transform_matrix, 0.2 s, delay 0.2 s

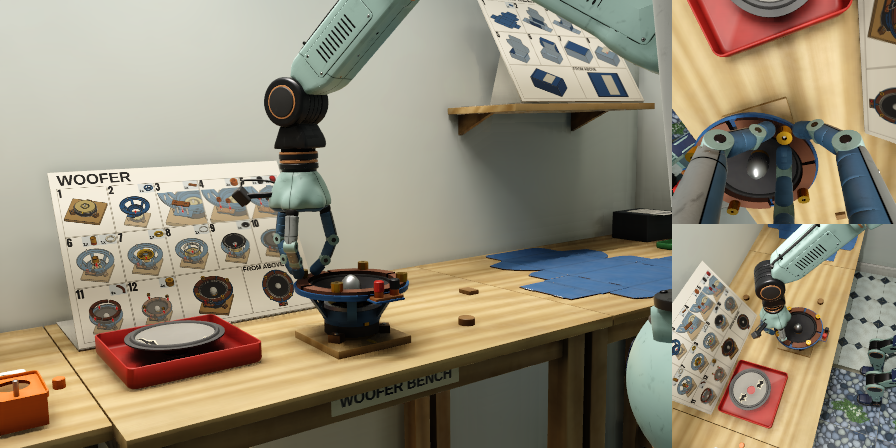R 532 193 113, 0 0 -100, 63 -78 0, 22, tips 0 -19 147, 17 9 146, -16 9 147. Base. Camera -349 746 321, 81 -57 -14, -58 -82 -3
matrix: 0.776 0.630 0.004 0.532 0.630 -0.776 -0.003 0.193 0.001 0.004 -1.000 0.113; gripper: 0.022; thumb: 0.000 -0.019 0.147; index: 0.017 0.009 0.146; middle: -0.016 0.009 0.147
base: 0.000 0.000 0.000

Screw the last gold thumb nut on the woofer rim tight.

matrix: -0.007 1.000 0.005 0.532 1.000 0.007 0.001 0.193 0.001 0.005 -1.000 0.113; index: 0.016 0.010 0.146
